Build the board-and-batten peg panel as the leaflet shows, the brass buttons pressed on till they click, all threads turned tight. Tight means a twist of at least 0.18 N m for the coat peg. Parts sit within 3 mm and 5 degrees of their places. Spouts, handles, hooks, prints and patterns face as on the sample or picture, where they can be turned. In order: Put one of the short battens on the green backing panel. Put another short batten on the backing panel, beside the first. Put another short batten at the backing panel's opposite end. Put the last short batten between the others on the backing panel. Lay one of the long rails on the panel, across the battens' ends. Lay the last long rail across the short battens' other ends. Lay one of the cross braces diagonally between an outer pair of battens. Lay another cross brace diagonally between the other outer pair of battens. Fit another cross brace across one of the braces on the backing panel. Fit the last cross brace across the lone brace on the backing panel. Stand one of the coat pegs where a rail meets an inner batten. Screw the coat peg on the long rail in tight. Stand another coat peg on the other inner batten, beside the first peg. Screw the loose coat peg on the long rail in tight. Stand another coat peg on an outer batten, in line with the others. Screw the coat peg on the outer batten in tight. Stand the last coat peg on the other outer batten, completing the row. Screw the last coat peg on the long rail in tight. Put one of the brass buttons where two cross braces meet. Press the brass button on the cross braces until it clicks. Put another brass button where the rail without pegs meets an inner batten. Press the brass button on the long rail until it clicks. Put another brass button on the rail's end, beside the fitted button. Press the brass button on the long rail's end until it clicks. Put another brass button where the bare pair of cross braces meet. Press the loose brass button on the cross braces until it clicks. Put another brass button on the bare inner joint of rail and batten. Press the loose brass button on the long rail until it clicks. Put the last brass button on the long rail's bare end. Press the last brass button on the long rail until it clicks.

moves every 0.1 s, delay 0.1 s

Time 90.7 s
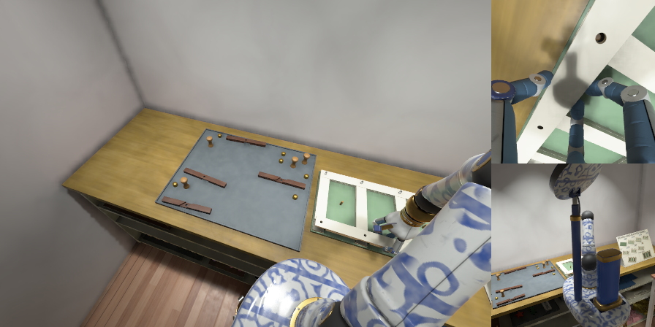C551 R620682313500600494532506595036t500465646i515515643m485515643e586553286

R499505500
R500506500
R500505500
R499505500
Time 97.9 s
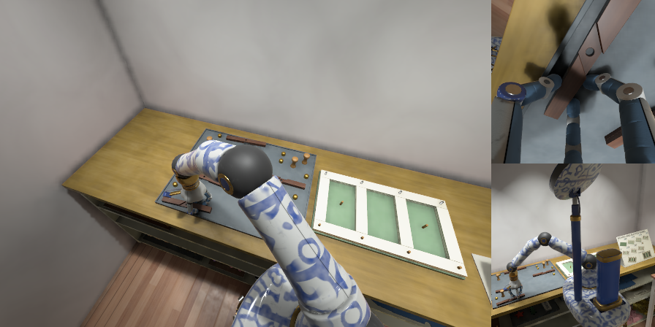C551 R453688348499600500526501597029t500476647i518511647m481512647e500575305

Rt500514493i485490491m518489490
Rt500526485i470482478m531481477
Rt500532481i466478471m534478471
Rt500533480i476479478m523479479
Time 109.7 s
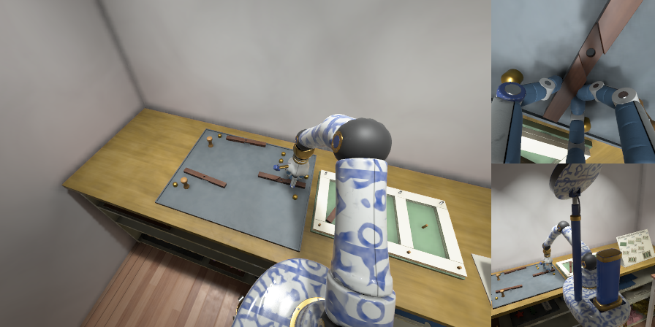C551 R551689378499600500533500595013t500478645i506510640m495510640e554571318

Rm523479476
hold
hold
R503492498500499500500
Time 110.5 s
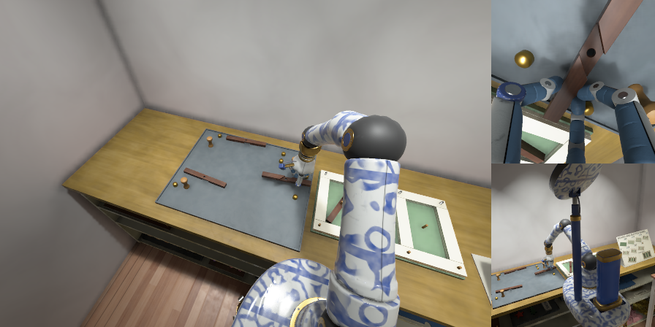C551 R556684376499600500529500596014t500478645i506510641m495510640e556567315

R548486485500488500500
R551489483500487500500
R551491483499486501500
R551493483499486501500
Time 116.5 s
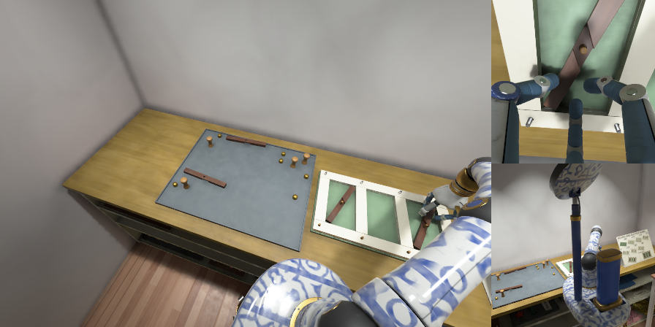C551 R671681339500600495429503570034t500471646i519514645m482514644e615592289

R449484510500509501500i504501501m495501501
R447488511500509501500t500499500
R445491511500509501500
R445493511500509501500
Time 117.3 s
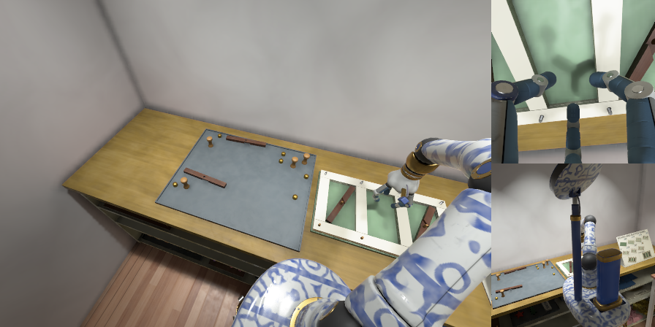C551 R627671347499600496449503586046t500468646i527516646m473516646e596563290

R445497511501509500500
R445497511501509500500
R445497512500509501500
R445498512500509501500
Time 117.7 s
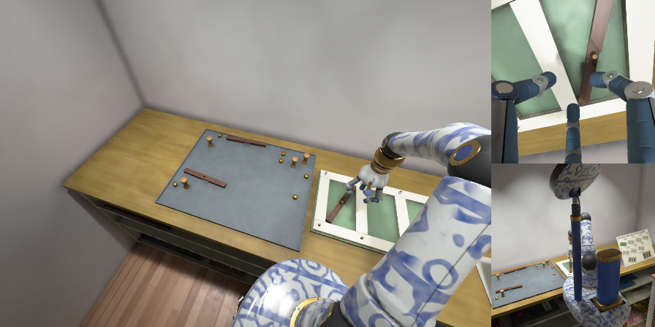C551 R607670351499600497459502591046t500468646i527516646m473516646e584557293

R445499511500509501500
R446498511500509500500
R446499512500509500500
R446499511501509500500
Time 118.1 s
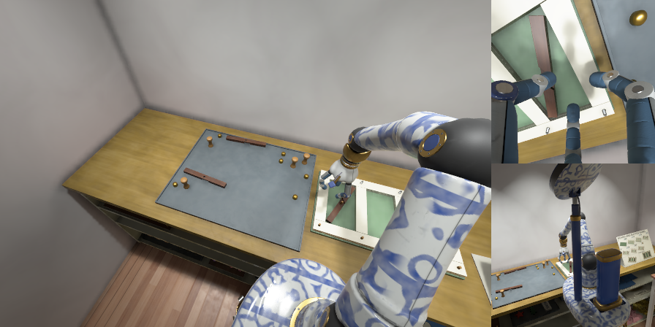C551 R580669357499600497474502597046t500468646i527516646m473516646e573554297

R445499511501509501500
R445500511500509501500
R445501512500509500500
R446501512501509500500
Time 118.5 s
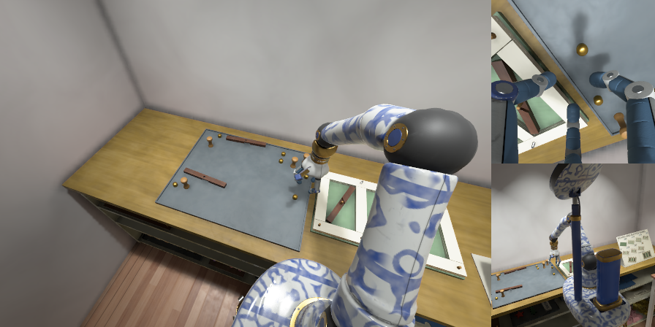C551 R557669362498600498487502599046t500468646i527516646m473516646e561553302

R446500511501509500500
R446500511500510500500
R446501511500509501500
R445502511501509501500e475511510
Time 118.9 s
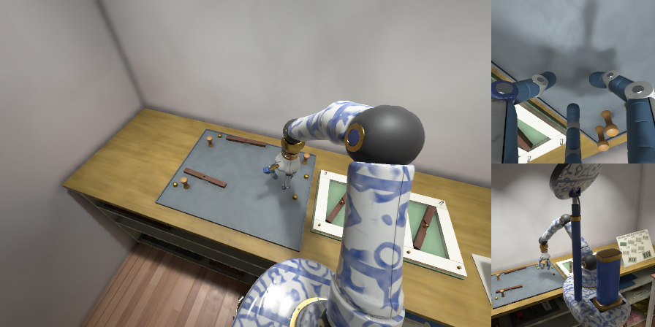C551 R534669366499600498502502600046t500468646i527516646m473516646e549556306

R446502511501509500500e474512510
R445502511501509500500
R445503511501509500500
R445503511500509500500
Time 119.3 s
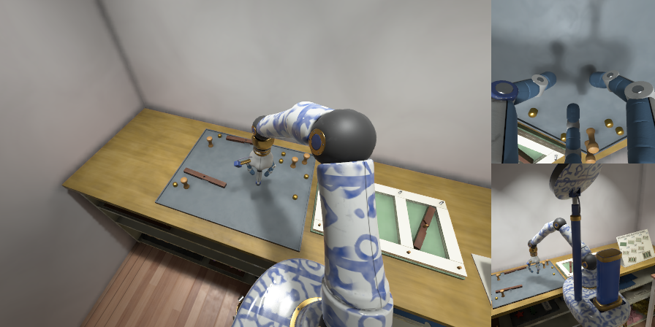C551 R510670371499600499515501599046t500468646i527516646m473516646e537561310

R446503511500509500500
R446504511501509500500
R446505511501509500500
R448506511501509501500
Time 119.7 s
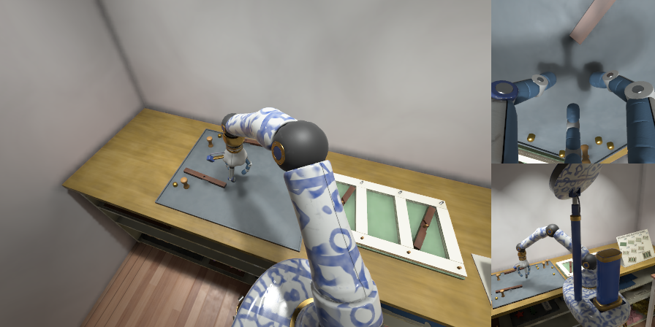C551 R487672376500600499528501596046t500468646i527516646m473516646e522570314

R452508509501508501500
R464511507501506500500
R478513505501504500500
R491509502
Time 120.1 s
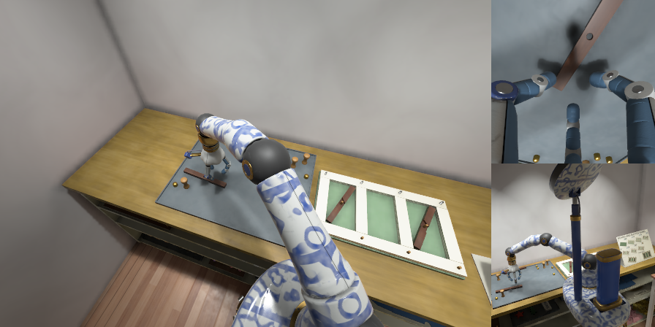C551 R467675380500600499540501592046t500468646i527516646m473516646e510584317

hold
hold
hold
R500505500
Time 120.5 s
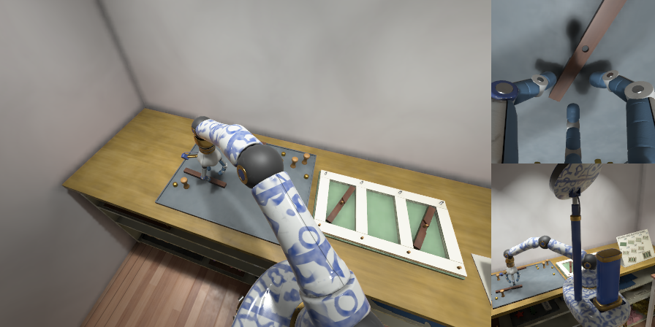C551 R465678380499600500541500591046t500468646i527516646m473516646e508587317

R501510500
R501514500
R501515500
R500516500
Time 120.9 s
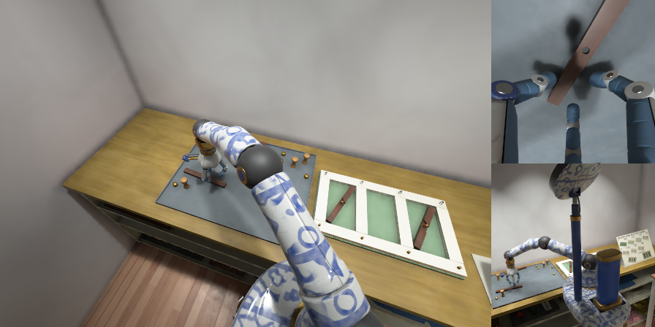C551 R465681380499600500541500591046t500468646i527516646m473516646e508589318

R500515500t500502500i498499500m502499500
R500512500t500508500i493496500m507496500
R500508500t500512500i490494500m510494500
R500504500t500512500i490494500m510494500
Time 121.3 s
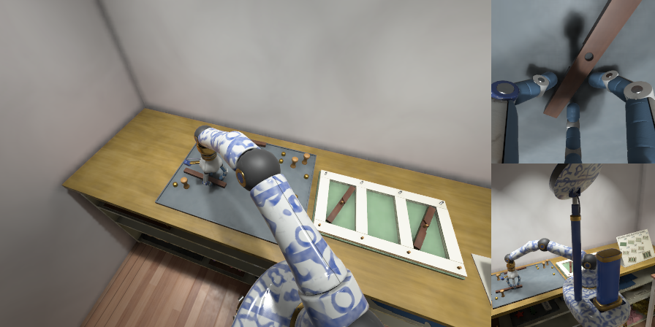C551 R465688380499600500541500591042t500471646i525515647m475515646e507592319

R501502500t500508497i489494496m510494496
R501501500t500519489i476485484m524485484
Rt500530479i467478470m534478470
Rt500530481i474480477m526480477
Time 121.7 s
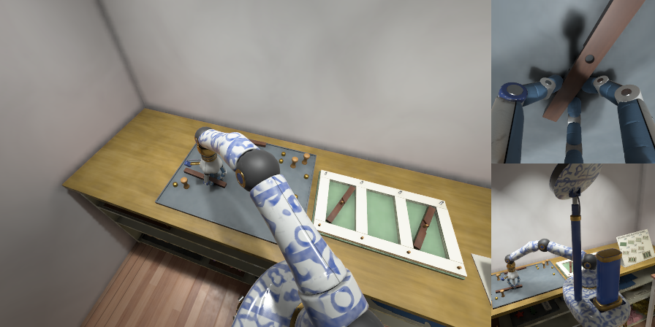C551 R465689380499600500541500591021t500478646i512511644m487511644e507593319

Rt500532480i477480477m522480478
Ri477480477m522480478
R500500500m522480477
Ri477479476
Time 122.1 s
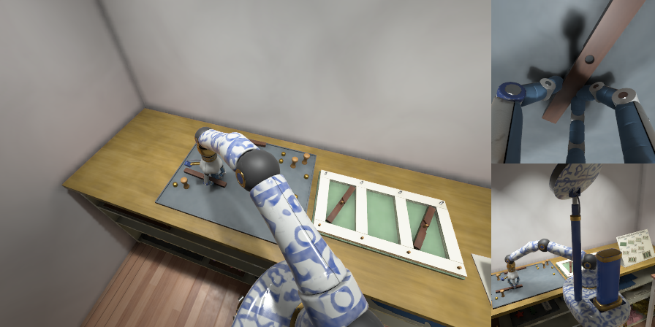C551 R465689380499600500541500591014t500478645i505510640m495510640e507593319

hold
hold
R505492499500498500500
R512485497500496500500
R523483495500493500500
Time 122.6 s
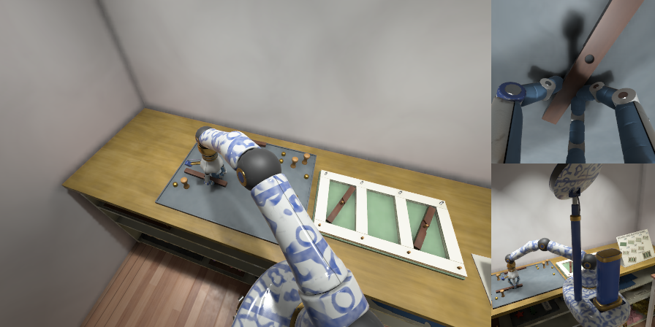C551 R467687380499600500539500592014t500479645i505510640m495510640e508592319

R534484493499491500500
R544485491499488500500
R551487490499485500500
R554490489499484500500
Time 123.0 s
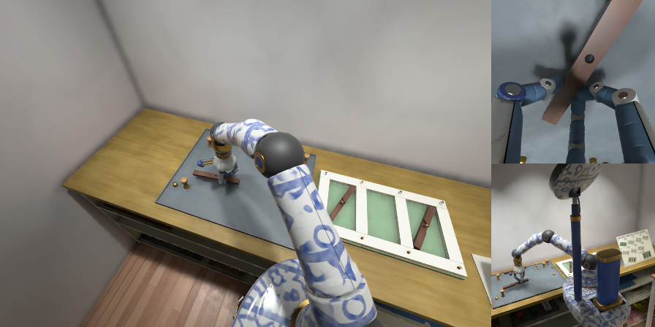C551 R482681377499600500524500597014t500479645i505510640m495510640e517579317

R554492488499484500500
R554493488499484500500
R554493489499484500500
R555495489499485500500
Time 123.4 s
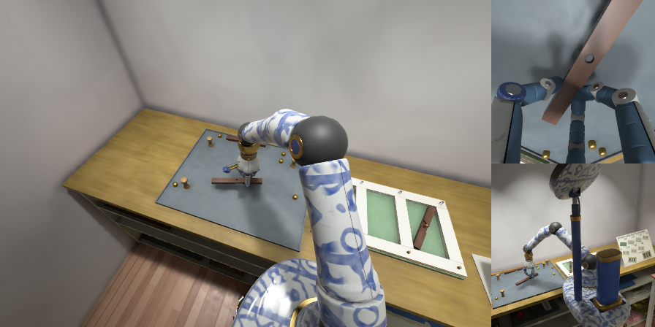C551 R505678372498600499501501600014t500479645i505510640m495510640e532567314

R554496489499485500500e537487493
R554496489499484500500
R554496488499484500500
R554497488499484500500
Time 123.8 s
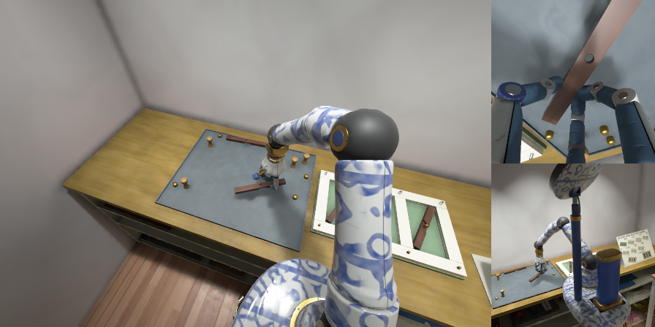C551 R525676368498600499480501598014t500479645i505510640m495510640e547561311

R554497489499484500500
R554498489499484499500
R554498489499484499500
R554498489499484500500
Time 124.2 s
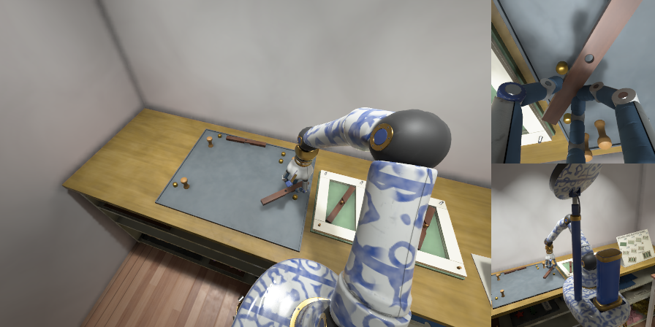C551 R551675362499600497455502589014t500479645i505510640m495510640e561557306

R555499488499484500500
R554499488499484500500
R553499488499484499500
R554500489500485499500
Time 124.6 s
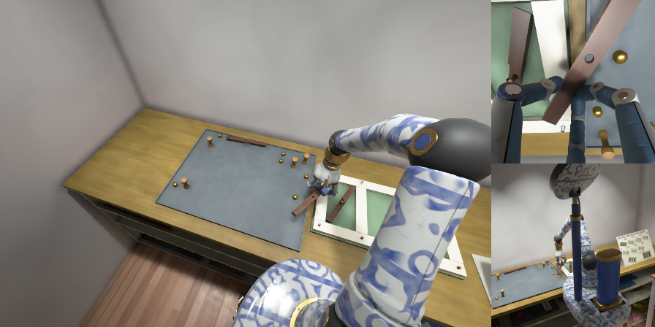C551 R574675357499600496435502576014t500479645i505510640m495510640e574557300

R554500489500484499500
R554500488499484500500
R554500488499484500500
R554500489499484499500
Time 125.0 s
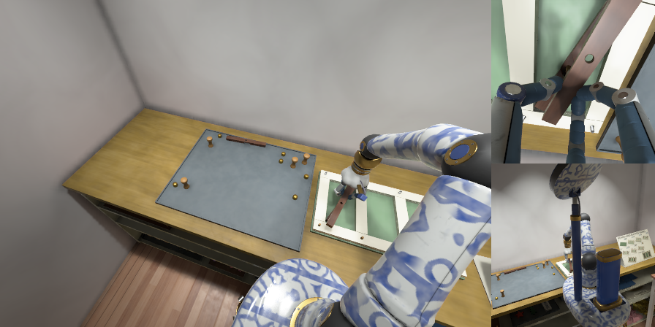C551 R598675353500600496419503559014t500479645i505510640m495510640e585559295

R553500489500484499500
R554501489500484499500
R554501488499484499500
R554501488499484499500
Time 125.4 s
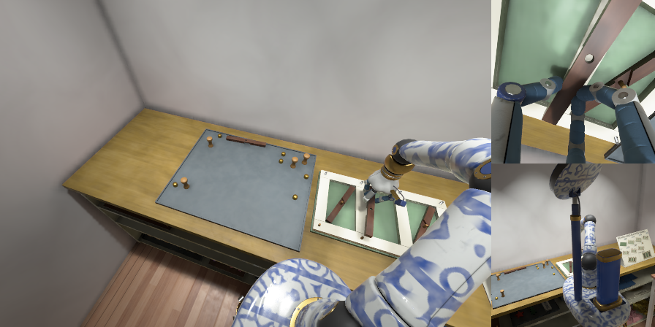C551 R621675348502600495407503538014t500479645i505510640m495510640e596564290

R553502488500484499500
R554503488500484499500e525521487
R554503488500484499500
R552503489500485499500
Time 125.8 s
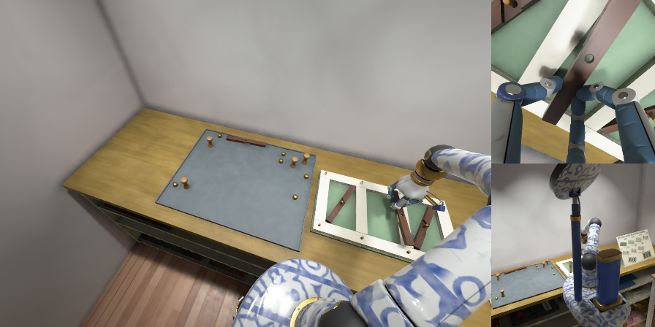C551 R641676344503600495402504518014t500479645i505510640m495510640e607571285

R547504490500486499500
R538505492500488499500
R528505494500491499500
R515504497
